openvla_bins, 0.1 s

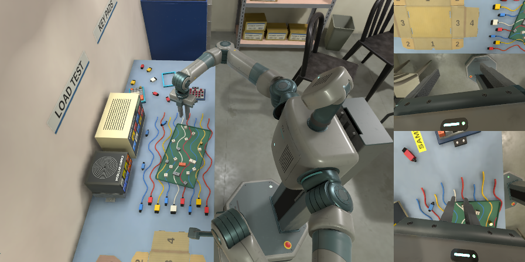R -69 -84 1363, 2 59 81, 90 34 -26, 26. L 79 373 772, 1 58 81, -10 -81 58, 128. Base. Camera 1119, -1 -58 -81

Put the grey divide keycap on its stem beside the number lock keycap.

126 143 118 128 133 135 52 128 128 128 128 128 128 255 128 128 128
